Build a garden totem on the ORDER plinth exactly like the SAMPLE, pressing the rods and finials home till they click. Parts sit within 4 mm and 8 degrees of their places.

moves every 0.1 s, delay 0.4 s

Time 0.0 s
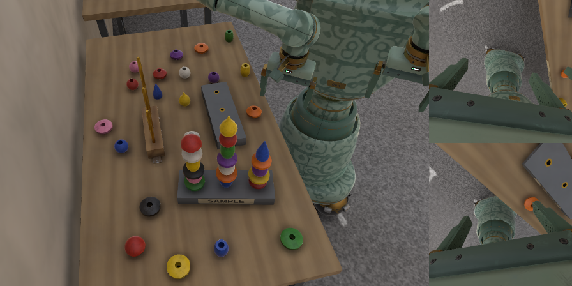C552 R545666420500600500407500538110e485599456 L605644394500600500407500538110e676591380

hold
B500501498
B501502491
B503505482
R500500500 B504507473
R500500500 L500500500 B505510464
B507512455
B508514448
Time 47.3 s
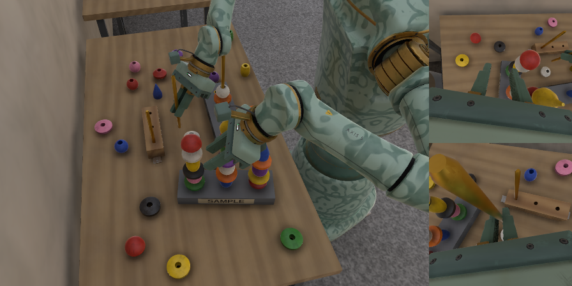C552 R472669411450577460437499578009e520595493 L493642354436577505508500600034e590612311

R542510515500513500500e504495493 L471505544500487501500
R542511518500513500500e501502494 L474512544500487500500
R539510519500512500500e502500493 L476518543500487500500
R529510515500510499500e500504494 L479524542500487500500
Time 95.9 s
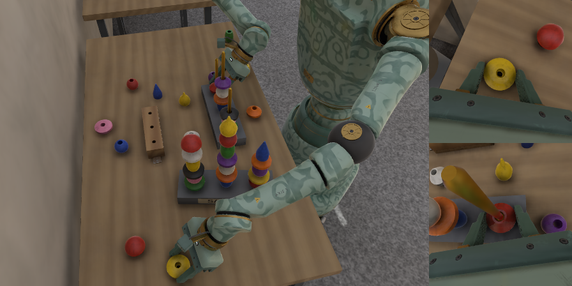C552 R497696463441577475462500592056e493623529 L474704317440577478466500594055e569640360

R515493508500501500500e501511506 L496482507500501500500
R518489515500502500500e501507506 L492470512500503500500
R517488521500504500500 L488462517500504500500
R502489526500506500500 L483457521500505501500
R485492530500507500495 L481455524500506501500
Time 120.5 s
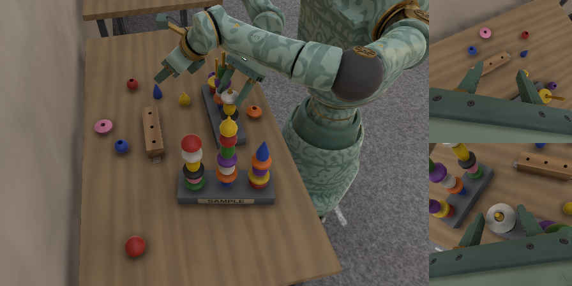C552 R506666421452577457432500574059e505590501 L467641419444577532549500587060e560600366

R518476516500505500500
R521472527500508500500
R519473539500511500500e517461514
R512479548501512500500
R498487551501512500500
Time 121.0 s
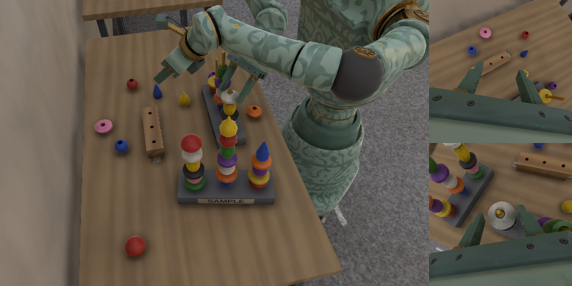C552 R509662423452577458434500575059e507584502 L467641419444577532549500587060e560600366

R484495550501512500500
R469503546501511500500
R459509541500509500500
R453514535500508500500
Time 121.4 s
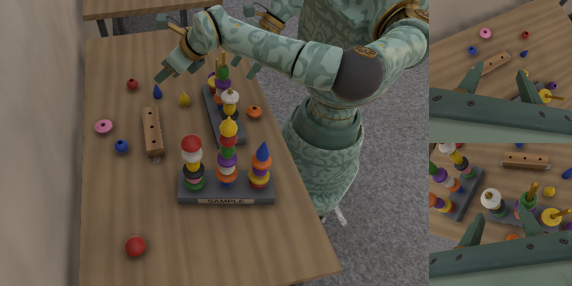C552 R516652437446576464444500583059e512572508 L467641419444576532549500587060e560599366

R450516529501507500500
R449519524501507500500
R449522520500506501500
R450526516500505501500
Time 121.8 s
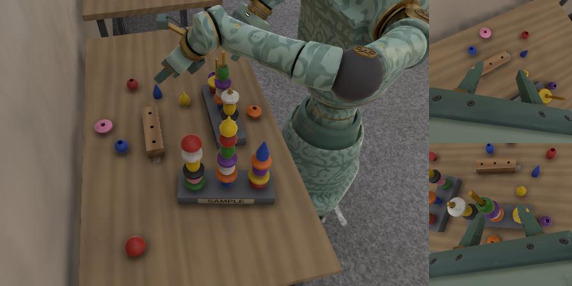C552 R502654458442577473458501591059e506573528 L467641419444577532549500587060e560600366

R451528512500505500500e485537518 L501500501
R451530510500504500500e487540515 L504503508500499500500
R452531509500504501500e489538508 L507506517500498500500
R452531510500504501500e491538507 L512509530499496500500
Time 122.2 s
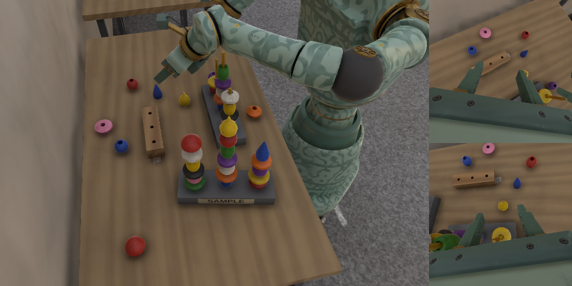C552 R481662467440577478467500594059e500585539 L467641419444577532549500587060e560600366

R452530510500503501500e493538507 L516508542500495500500
R453529513500503500500 L519509549500494500500
R453528514 L519510551500494500500
R455527513499502501500 L519514551500493500500
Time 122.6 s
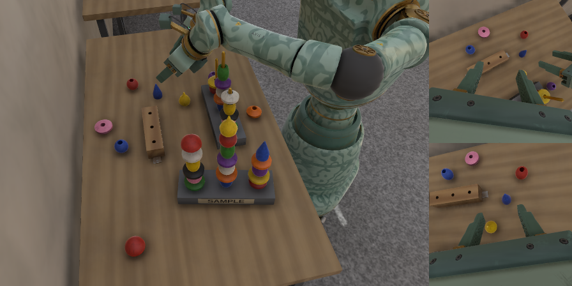C552 R461675471438577482473500596059e495600544 L468643424443577530547500588060e559598368

R460526511 L519517551500493500500
R470521508500501501500 L519519550501493500500
R481514504 L520521548501493500500e480496540
R491507500 L523523546500494500500
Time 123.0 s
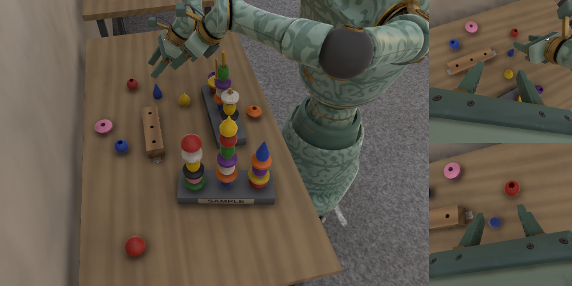C552 R441687477438577485476500597059e493612545 L476647444441577525539500592060e553592378

L524525545500494500500
L525531541501494500500
L525537535501494500500
L524544525500495500500
